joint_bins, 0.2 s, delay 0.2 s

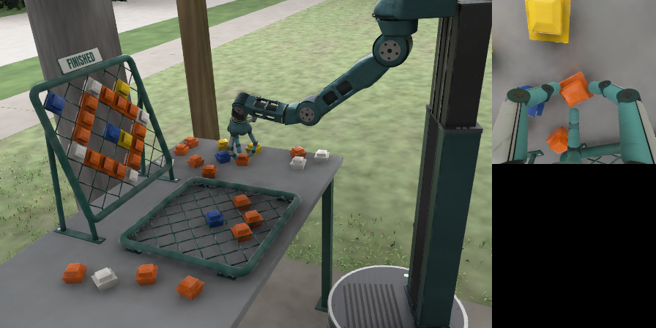R joints 18 43 55 -29 -71 -131, 606 -227 49, 0 0 -100, -43 90 0, 52, tips 0 -34 152, 30 17 152, -30 17 153. Torso joints 645. Base. Camera 335 1429 803, 14 -89 -43, -99 -12 -7

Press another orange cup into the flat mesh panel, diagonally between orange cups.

128 129 125 128 129 129 44 128 130 127 127 128 126 130 126 126 128 128 128 128
